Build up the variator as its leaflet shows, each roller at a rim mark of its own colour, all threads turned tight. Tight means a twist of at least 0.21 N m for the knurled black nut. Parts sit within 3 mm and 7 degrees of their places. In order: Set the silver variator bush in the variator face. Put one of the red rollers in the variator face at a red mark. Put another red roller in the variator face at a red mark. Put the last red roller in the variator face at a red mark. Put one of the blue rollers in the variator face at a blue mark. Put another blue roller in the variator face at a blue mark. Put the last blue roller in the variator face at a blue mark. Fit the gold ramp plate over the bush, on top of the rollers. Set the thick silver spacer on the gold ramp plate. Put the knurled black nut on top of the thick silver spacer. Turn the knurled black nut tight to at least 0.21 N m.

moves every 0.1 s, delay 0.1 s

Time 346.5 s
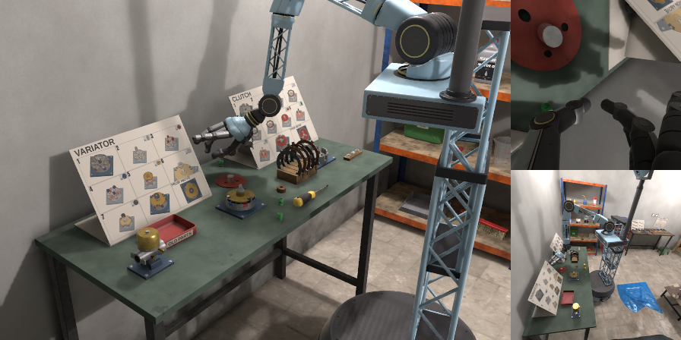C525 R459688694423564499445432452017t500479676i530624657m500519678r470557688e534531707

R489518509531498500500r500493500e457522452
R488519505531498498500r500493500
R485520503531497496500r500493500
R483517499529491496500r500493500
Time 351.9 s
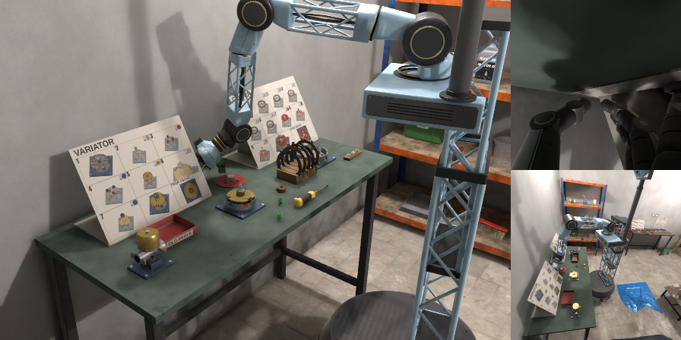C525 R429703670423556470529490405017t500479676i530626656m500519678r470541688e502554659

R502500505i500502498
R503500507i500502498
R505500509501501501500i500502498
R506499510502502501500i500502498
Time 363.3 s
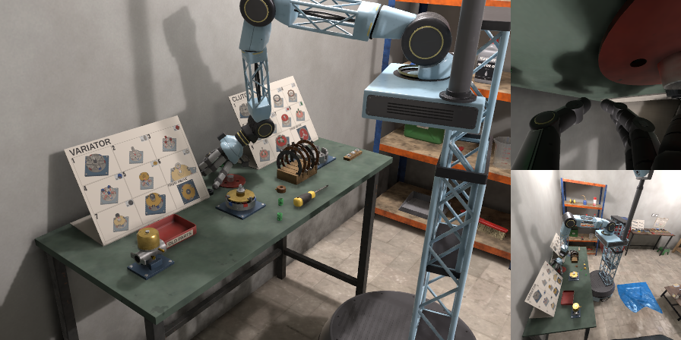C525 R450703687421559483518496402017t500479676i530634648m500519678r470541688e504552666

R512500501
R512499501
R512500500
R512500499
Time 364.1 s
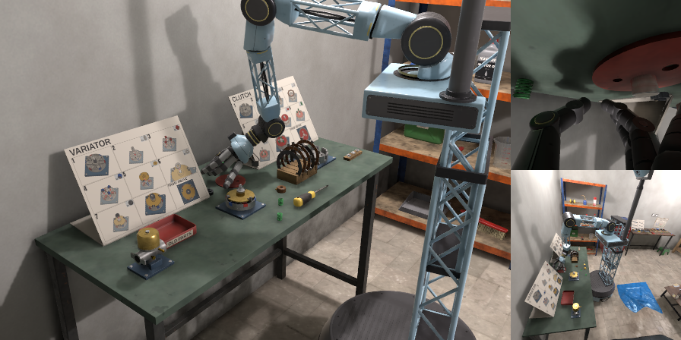C525 R459703687421559483518496402017t500479676i530634648m500519678r470541688e505551668

R506500499
R504500499
hold
hold
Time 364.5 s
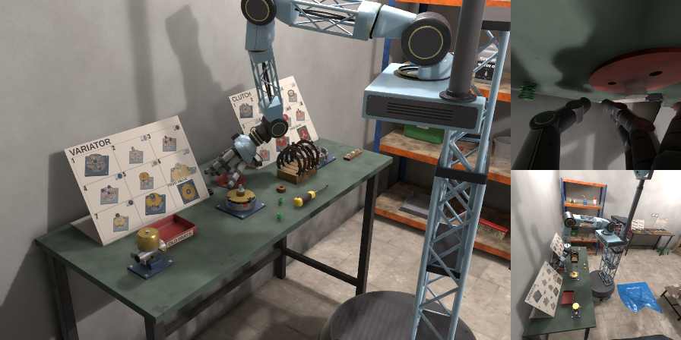C525 R462703687421559483518496402017t500479676i530634648m500519678r470541688e505551668

hold
R500491500
R500481499499501499500
R501469494496505497500
R502463488493508495500
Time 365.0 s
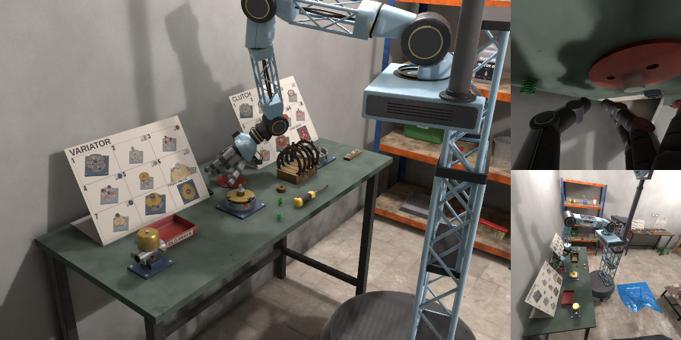C525 R462699687421559483517495402017t500479676i530634648m500519678r470541688e506548668

R506462482487512492500
R511468478481515489500
R515480477478516488500
R515491479479516488500
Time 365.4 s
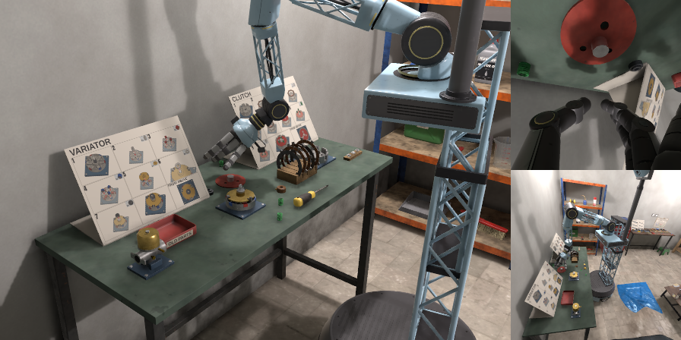C525 R464687681424563485503482402017t500479676i530634648m500519678r470541688e510528665

R512499483483514489500
R508501488488510491500
R504501494493505495500
hold
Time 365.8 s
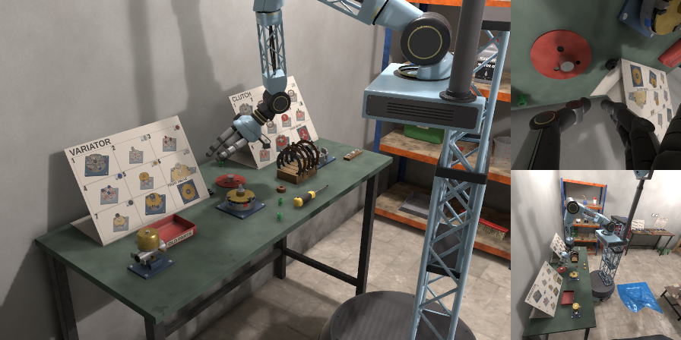C525 R470683673432571483477457413017t500479676i530634648m500519678r470541688e515520668

hold
hold
hold
Rt500497502m500503502r500504500
Rt500480507i500497503m500520506r500523498
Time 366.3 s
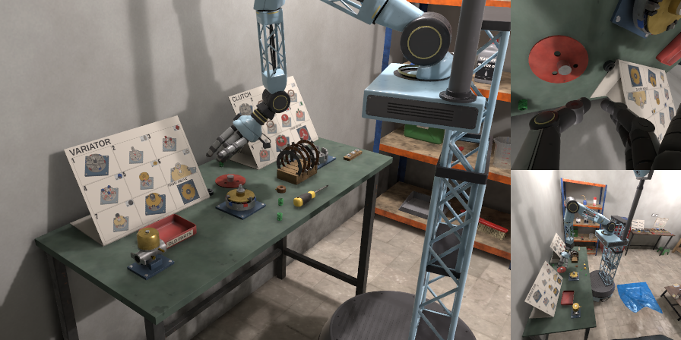C525 R470683672433572482475455414017t500479676i530634648m500519678r470541688e516520669

Rt500459507i500494506m500545506r500544492
Rt500441501i500493508m500561499r500572474
Rt500444494i500494506m500549495r500557476
Rm500532493r500538478
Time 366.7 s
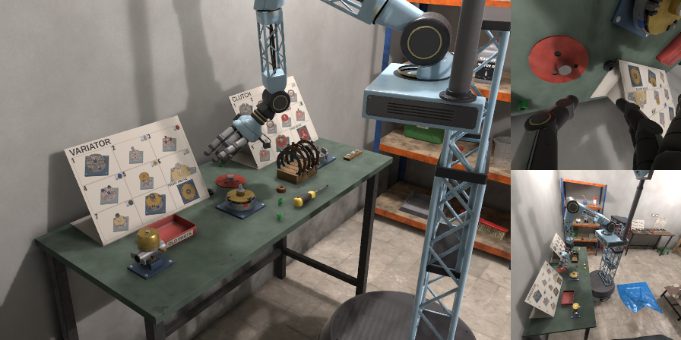C525 R470683672433572482475455414089t500446683i530629653m500558685r470583682e516520669

Rt500481495r500515488
Rt500492497i500502498r500509492
Rt500496498r500509492
R500499500499501499500t500501499i500503497m500497500r500507494
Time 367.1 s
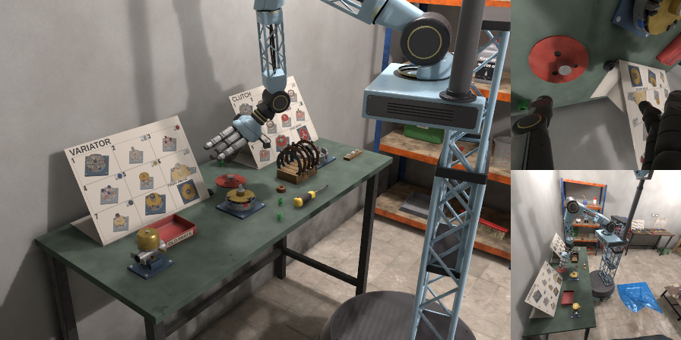C525 R470683672433572482475455414152t500409677i530622659m500590678r470617663e516520669

R500498499496502498500t500505499i500502498m500493500
R500497498492505497500t500509500m500490500r500503497
R500497497488507495500t500510500m500490500
R500496497485509493500t500510500m500490500
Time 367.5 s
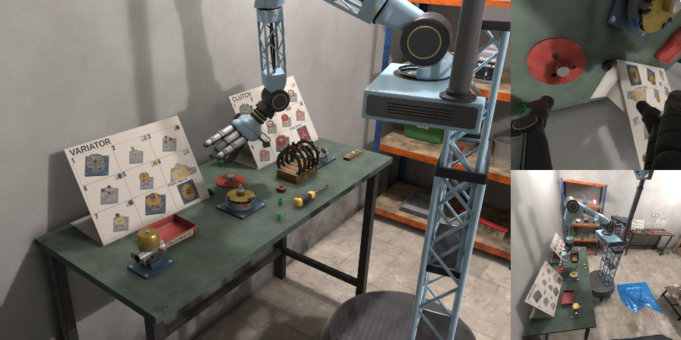C525 R470683672434572481471451418146t500414676i530622660m500583679r470623659e517518671

R499495496483511491500t500508500m500490500
R500494497482513489500t500507499m500490499
R500495497481514488500t500506499m500490499
R501496498482515489500t500507500m500489500
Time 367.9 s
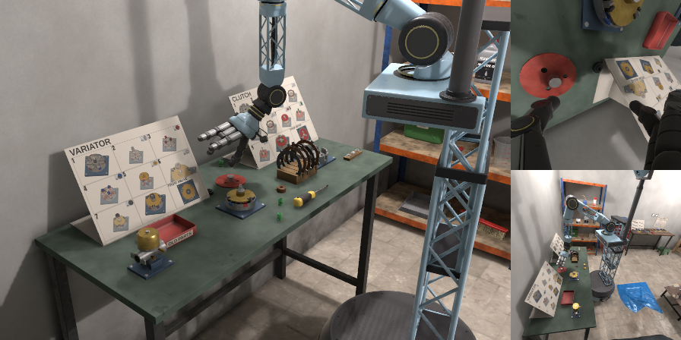C525 R470681670439575474453439436123t500424676i530622660m500570678r470621660e523515679

R501497499482516490500t500507500m500489500
R502497499483517490500t500508500m500489500
R503498500483517490500t500509500m500489500
R503498500484517491500t500509500m500488499
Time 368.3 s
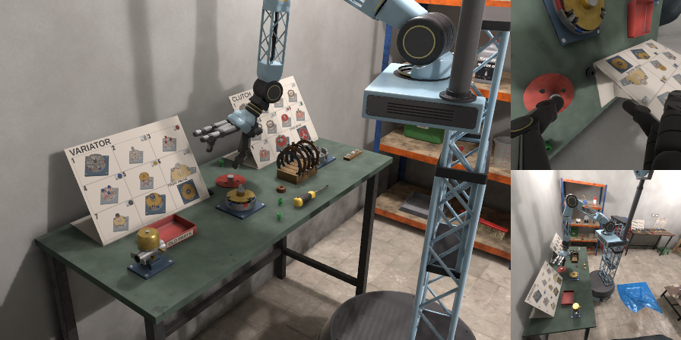C525 R470680669444576469432435465102t500432676i530622660m500557678r470621660e530514689

R502500501484517491500t500509500m500488494
R501501500484518491500t500509500m500488488
R501502500484518490500t500509500m500489485e511507519
R500503498484517489500t500509500m500490488
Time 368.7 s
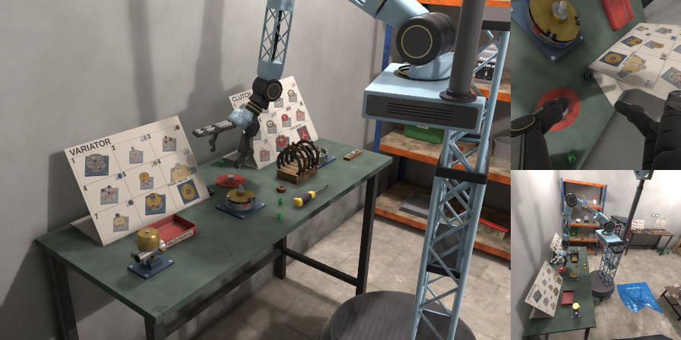C525 R471680670445576465419441498077t500441676i530622660m500541672r470621660e536515697

R498505495484516489500t500509497m500496493
R495509494485516488500t500510492m500497497
R492512492486516487500t500511487
R490515488487515486500t500511484m500499500e493517503
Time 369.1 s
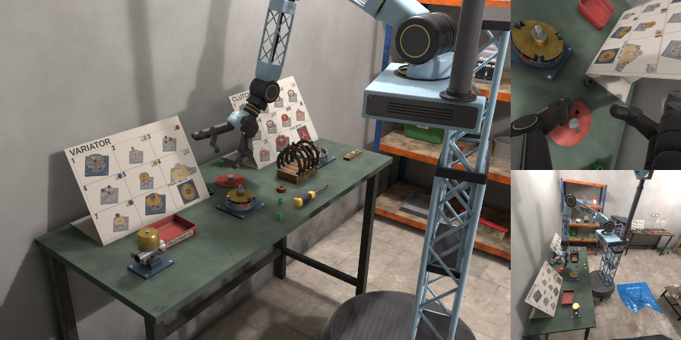C525 R471682668449577461414457529057t500452674i530622660m500533660r470621660e539519704

R487518486488513486500t500510489e486518496
R486522484490511488500t500503500i500502498m500496499r500503498
R485526484493509490500t500496505i500503497m500499500r500503497
R487527484496506493500t500498499r500503497
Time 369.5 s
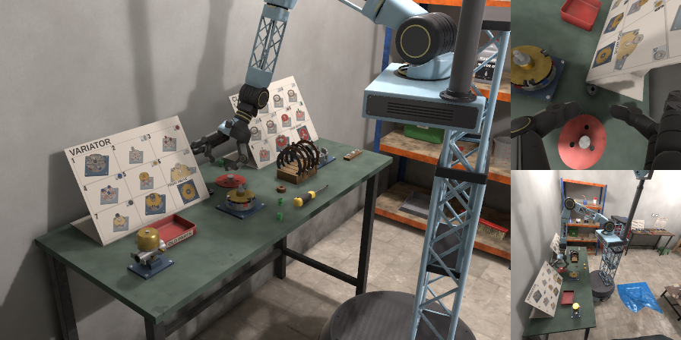C525 R466689663456579457416480550043t500465659i530622660m500531660r470622660e534526704

R487525486498504495500t500502496m500502501
R490521489t500501498m500499500
R494516492t500503499i500501499m500495498r500496503
R496509495t500502499i500504497m500501500r500501500
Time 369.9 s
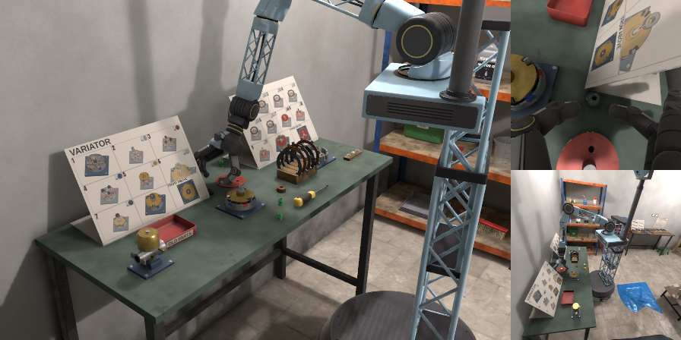C525 R461700657460580456418490556044t500464659i530621660m500531660r470624657e526536699

R499504498500500500500t500501499m500499500r500501500
Rt500502499m500503501r500503498
hold
hold
